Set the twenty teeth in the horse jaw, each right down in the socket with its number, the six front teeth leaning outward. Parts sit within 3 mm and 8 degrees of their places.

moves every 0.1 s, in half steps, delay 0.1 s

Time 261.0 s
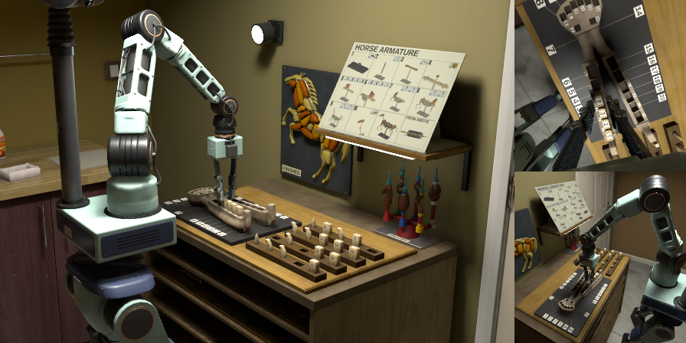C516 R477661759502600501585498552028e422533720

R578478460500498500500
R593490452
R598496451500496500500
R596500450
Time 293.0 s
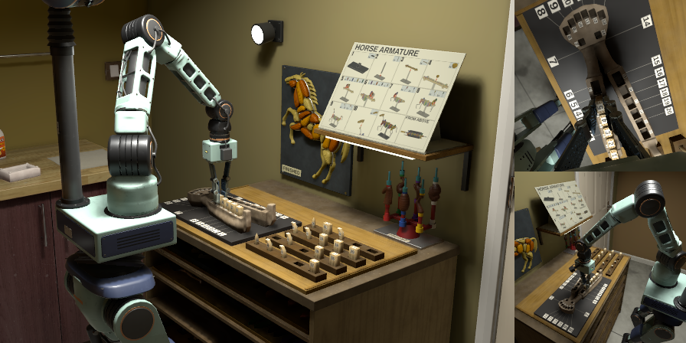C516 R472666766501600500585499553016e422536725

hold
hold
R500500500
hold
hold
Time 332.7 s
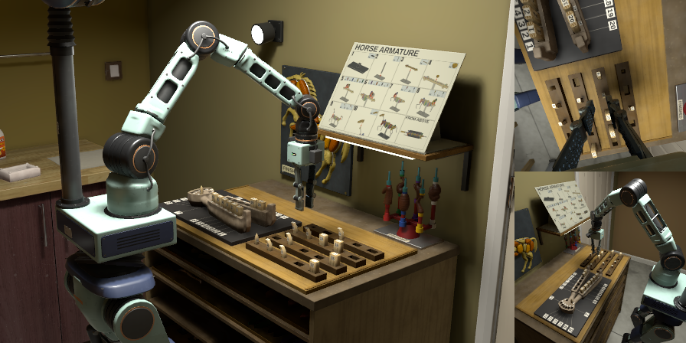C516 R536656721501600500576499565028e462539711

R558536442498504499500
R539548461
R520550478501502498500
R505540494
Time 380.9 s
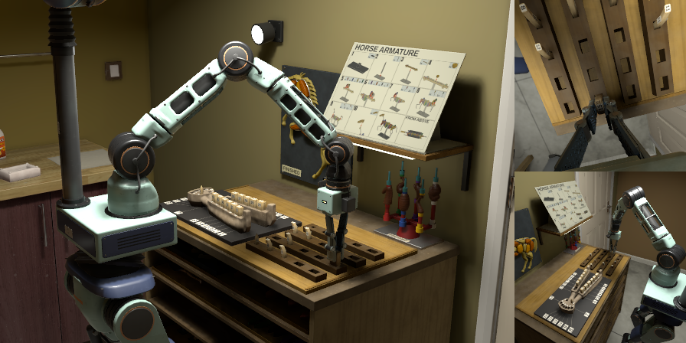C516 R554675672501600500578499562016e486550690

hold
hold
hold
hold
R498484499
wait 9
R498484499
hold
hold
hold
hold
hold
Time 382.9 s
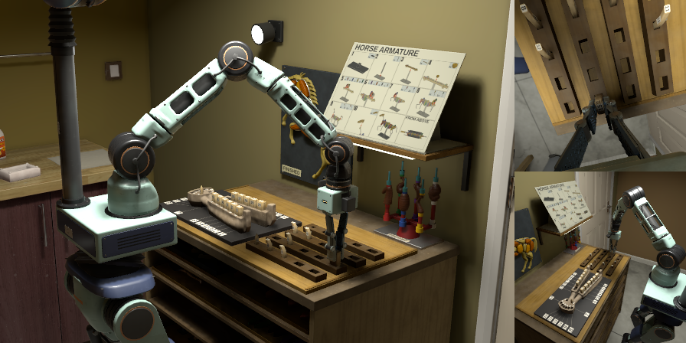C516 R554675672501600500578499562016e486550690

hold
R498484499
hold
hold
hold
hold
hold
hold
R498484499
hold
hold
hold
hold
hold
hold
R498484499
hold
hold
hold
hold
hold
hold
R498484499
hold
hold
hold
hold
hold
hold
R498484499
hold
hold
hold
hold
hold
hold
R498484499
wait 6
R498484499
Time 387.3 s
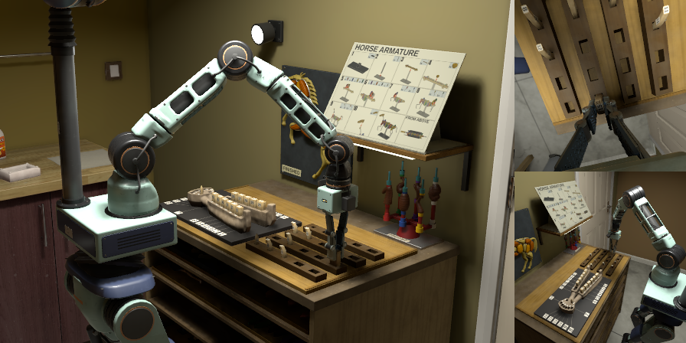C516 R554674672501600500578499562016e486550690

hold
hold
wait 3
R495500502
hold
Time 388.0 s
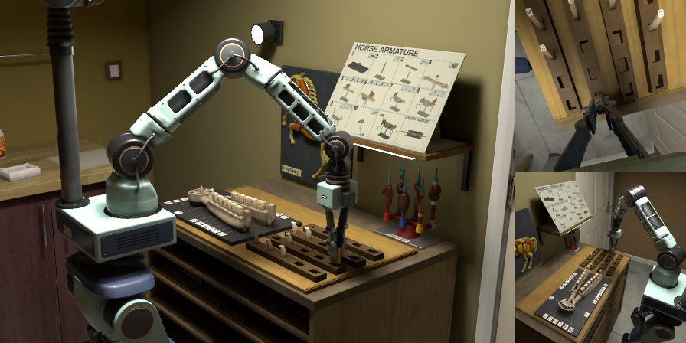C516 R554671671502600500579498562016e485549690

hold
hold
R498500499
hold
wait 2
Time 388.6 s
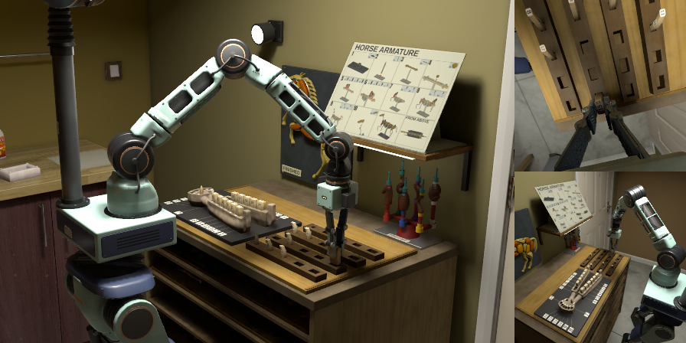C516 R554672671501600500578499562016e485549690

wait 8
R500486500
R499468502
R494442508e473476509
R487422518
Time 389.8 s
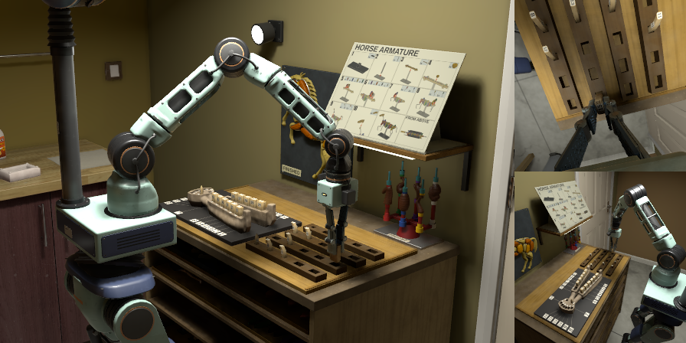C516 R554670671501600500578499562016e484547690

R473418536499498502500
R463426553
R452446570499498502500
R443468579500496500500
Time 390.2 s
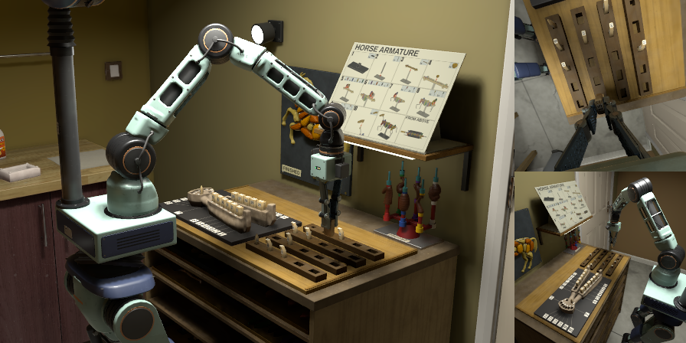C516 R549652679501600500578499563016e472538693

R441486582
R439496586501498503500
R439500586501498503500
R439500588500496500500
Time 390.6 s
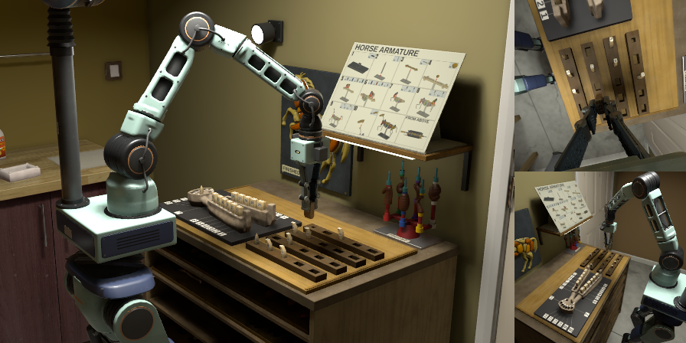C516 R536647697501600500577499564016e460532697

R439500586
R439500583502498501500
R440500584501498503500
R439500586499496502500
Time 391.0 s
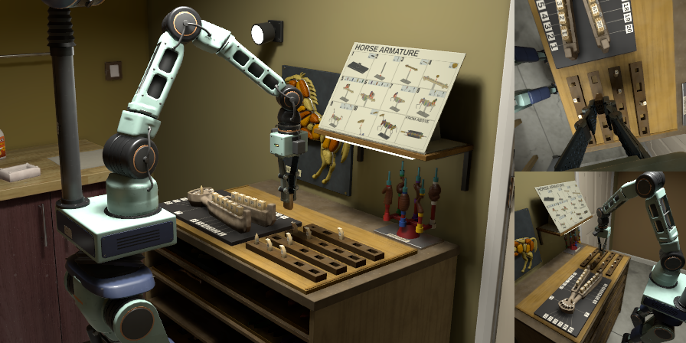C516 R523648717502600500575499566016e450529700

R439500588
R438500585500498500500
R438500585502496501500
R440500584
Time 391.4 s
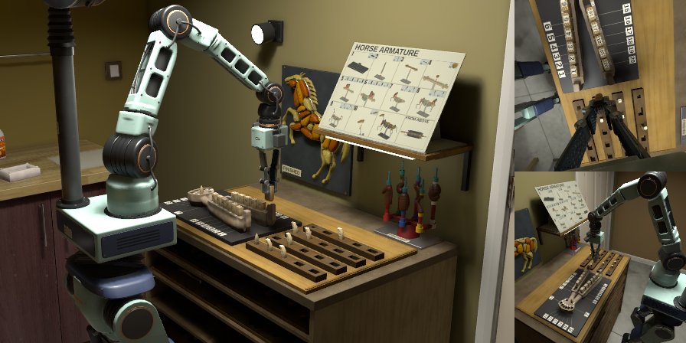C516 R509648736501600499574499567016e443528704

R441500587500498500500
R440500584500498500500
R439500586502496501500
R439502586
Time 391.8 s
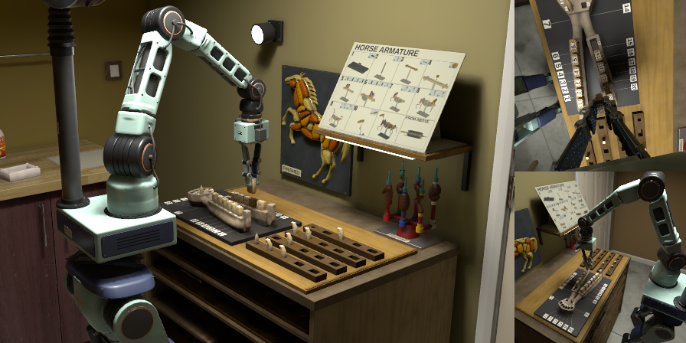C516 R496648755502600499572499569016e437529710

R439506586500498500500e473516540
R443510579500498500500
R454522566
R467534548
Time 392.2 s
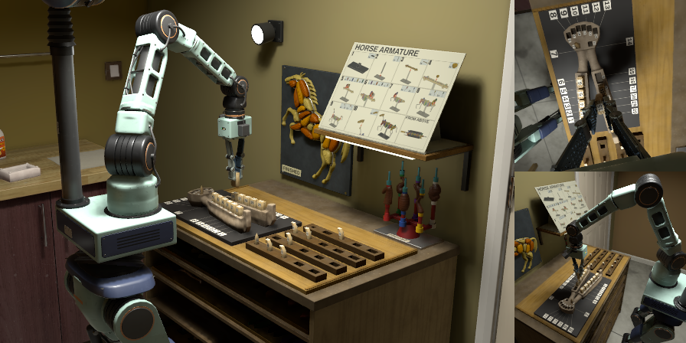C516 R483649774502600499571500570016e432532718

R483544525
R494548508
R500538500
R500524500
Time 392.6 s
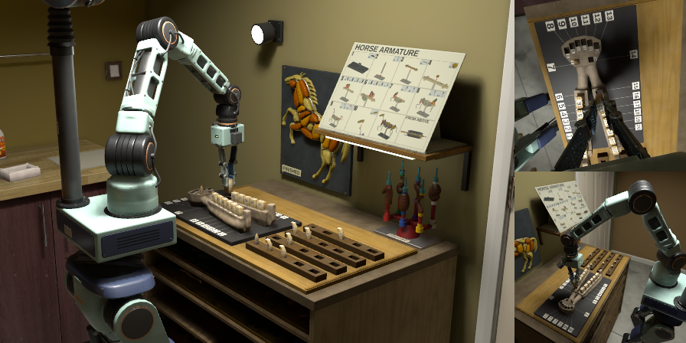C516 R478658781501600500571499570016e432537725

R501510498
R501502498
hold
hold
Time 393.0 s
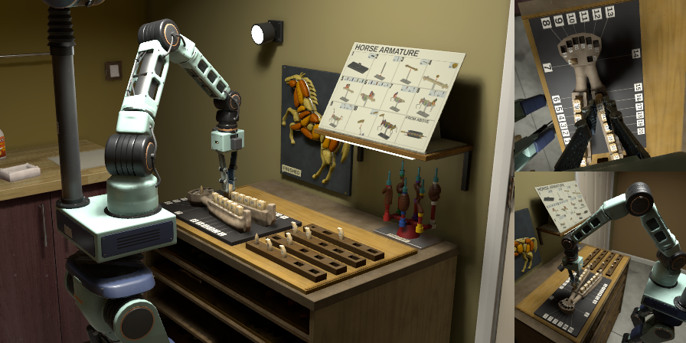C516 R478661781501600500571499570016e432538726

R502506501
R502512501
R500520500501500498500
R500524500
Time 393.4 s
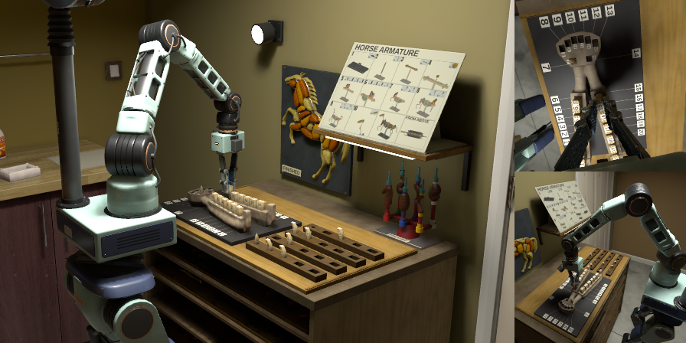C516 R478663781501600500571499570016e433539727

R500524500
R500518500
R500510500
hold
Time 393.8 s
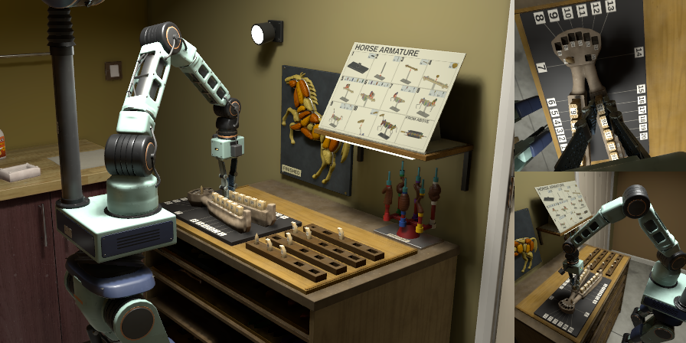C516 R478667781502600501571498570016e433540729

hold
R502502501500500500500
hold
hold
hold
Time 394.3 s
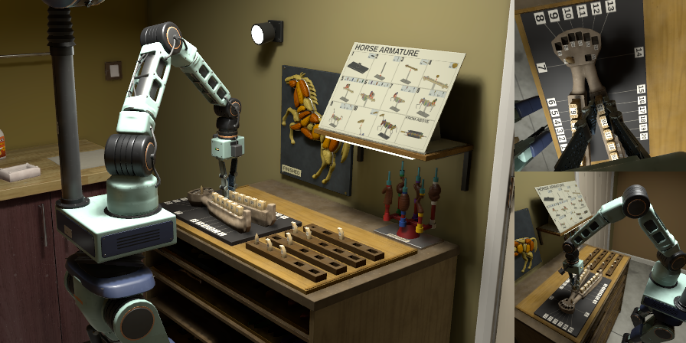C516 R478667781501600501571499570016e434541728

R500500500500500500500
hold
hold
hold
R500500500500500500512
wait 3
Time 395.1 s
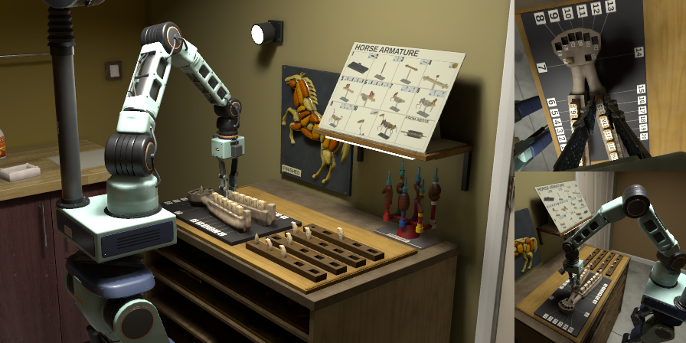C516 R478667781501600501571499570027e434540728

hold
hold
R500490500498500499495
R501478498
R502464492
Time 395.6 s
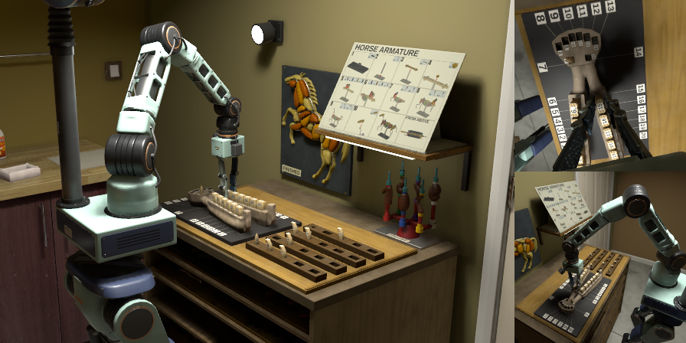C516 R478665781501600500571499570023e433540728

R505456480500498500500
R514462453500490500500
R524474429500482500500
R526486426500474500500
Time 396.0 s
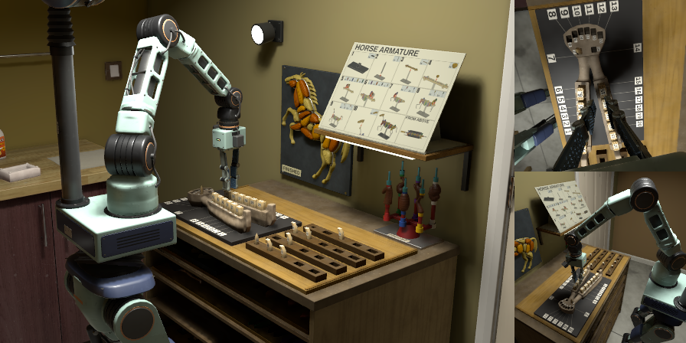C516 R480657773502600500567499574023e433535722

R523494431499466502500
R522498433497464501500
R522500433498464499500
R519500434500464500500
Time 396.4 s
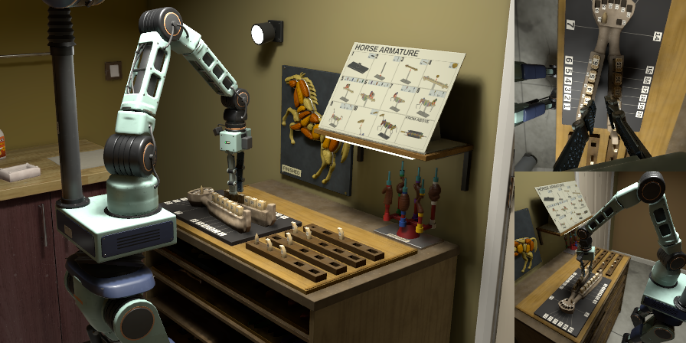C516 R486656758502600500547499588023e436529712

R522500433499462502500
R524500434497464501500
R522500433498464499500
R520500432500464500500
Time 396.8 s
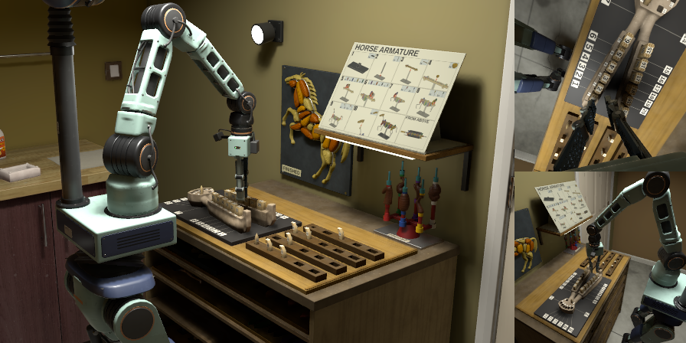C516 R490656743501600500520499598023e439526703

R522498433499464502500
R524500434497464501500
R524502434498464499500
R522504433498462499500
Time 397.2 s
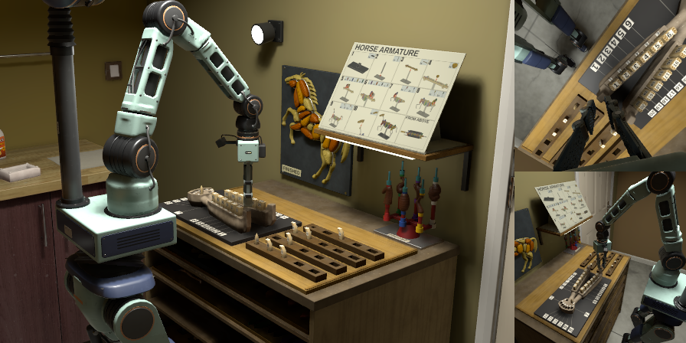C516 R495656728501600500493500600023e441524696

R521508435498464499500
R521520435500466500500
R521530439500468500500
R516542454497478501500
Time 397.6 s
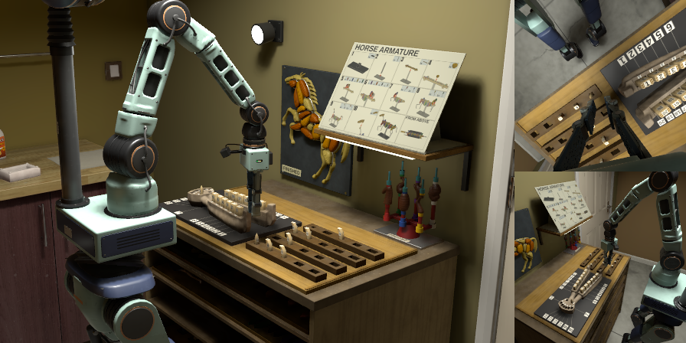C516 R500659713501600501466500594023e444523691

R507546477498488499500
R503538490
R499524497
R500510500
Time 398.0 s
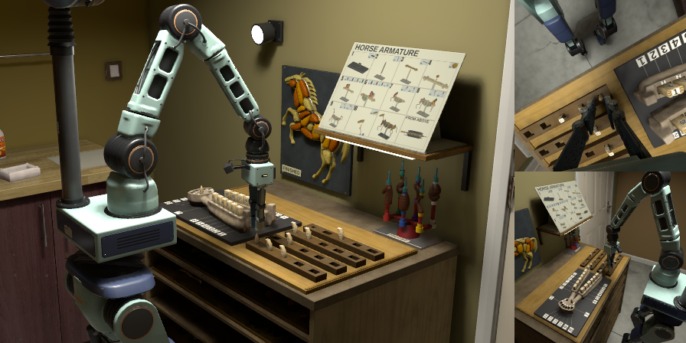C516 R502668708501600500459500591023e451526692

hold
hold
R500500500
R500502500
R500512500
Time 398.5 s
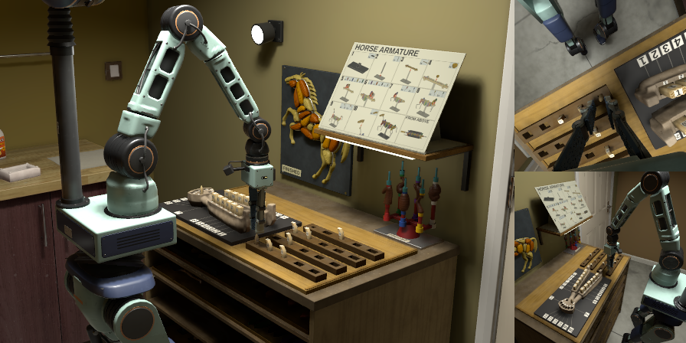C516 R502668708501600500459501591023e452527693

R502522501
R501530503
R501532503
R502526501501500503500
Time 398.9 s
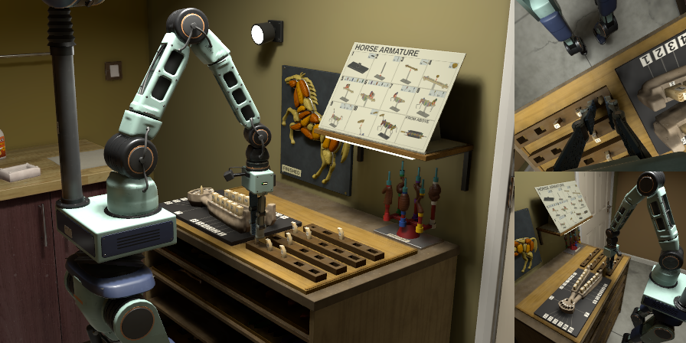C516 R502674708501600500459501591023e455529695

R502516501
R500506500
hold
hold
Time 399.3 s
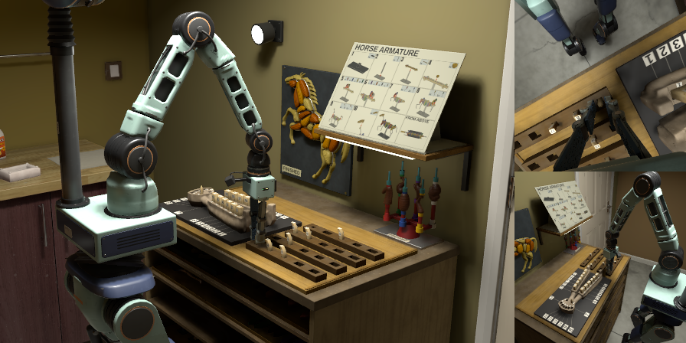C516 R502677708500600500459500591023e459531696

R500500500501500498477
hold
R500500500
hold
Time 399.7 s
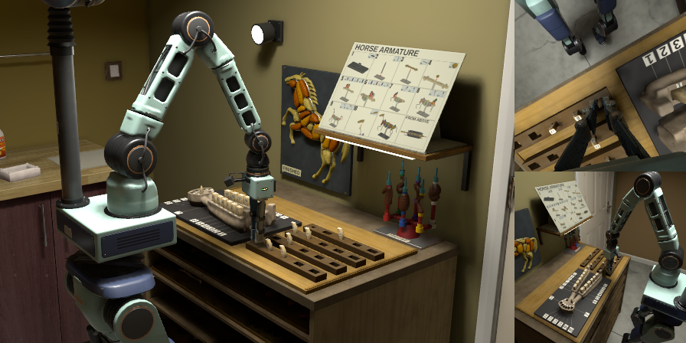C516 R502677708501600501459500591011e458531696

hold
hold
hold
hold
R500486500
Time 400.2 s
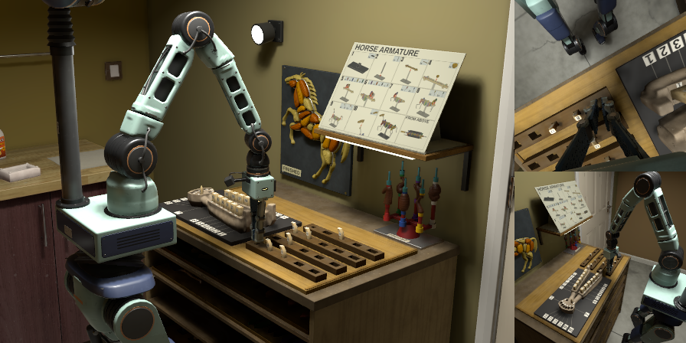C516 R502677708501600501459500591009e458531696

R500468500
R498440504499502502500
R496418509499504502500
R488408525500512500500
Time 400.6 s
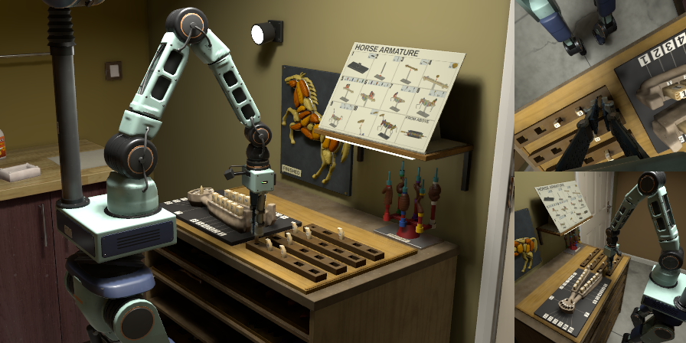C516 R502669709501600501459500591009e453527693

R480412541498524499500
R472430560497532501500
R468454573499536502500
R464474581499538502500
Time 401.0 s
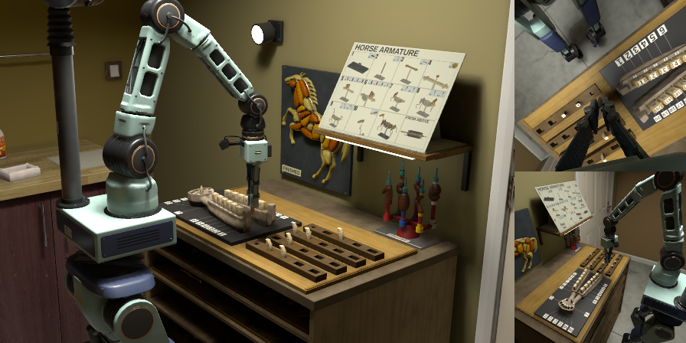C516 R498651717501600500474500597009e439522688

R461488583499538502500
R462498586500536500500
R462500586500536500500
R461500583500538500500
